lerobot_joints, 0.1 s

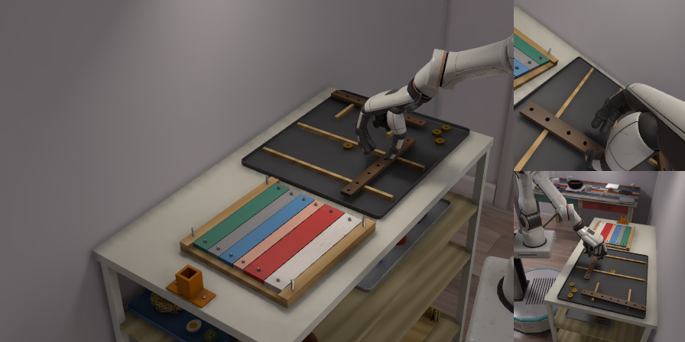R joints 45 -2 122 28 35 -64, 486 -303 73, 3 1 -100, 95 -30 3, 39, tips 21 37 176, 34 97 178, 9 97 178, -14 57 94, -30 56 85. Torso joints 378. Base. Camera 121 1349 1132, 33 -77 -55, -93 -37 -4
{"j1.pos": 45.0, "j2.pos": -1.7, "j3.pos": 122.1, "j4.pos": 28.1, "j5.pos": 34.6, "j6.pos": -63.7, "grip.pos": 28, "thumb_x.pos": 21.5, "thumb_y.pos": 36.6, "thumb_z.pos": 176.3, "index_x.pos": 33.6, "index_y.pos": 96.6, "index_z.pos": 177.9, "middle_x.pos": 8.6, "middle_y.pos": 96.7, "middle_z.pos": 177.6, "ring_x.pos": -13.9, "ring_y.pos": 57.1, "ring_z.pos": 94.1, "little_x.pos": -30.5, "little_y.pos": 55.5, "little_z.pos": 84.9, "t1.pos": 378.5, "forward.pos": 0.0, "left.pos": 0.0, "turn_left.pos": 0.0}

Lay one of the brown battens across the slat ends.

{"j1.pos": 44.7, "j2.pos": -1.3, "j3.pos": 123.2, "j4.pos": 29.8, "j5.pos": 32.4, "j6.pos": -64.7, "grip.pos": 28, "thumb_x.pos": 21.6, "thumb_y.pos": 36.0, "thumb_z.pos": 176.1, "index_x.pos": 33.6, "index_y.pos": 96.7, "index_z.pos": 177.9, "middle_x.pos": 8.7, "middle_y.pos": 96.0, "middle_z.pos": 177.7, "ring_x.pos": -13.9, "ring_y.pos": 57.1, "ring_z.pos": 94.2, "little_x.pos": -29.4, "little_y.pos": 55.6, "little_z.pos": 84.6, "t1.pos": 378.5, "forward.pos": 0.0, "left.pos": 0.0, "turn_left.pos": 0.0}
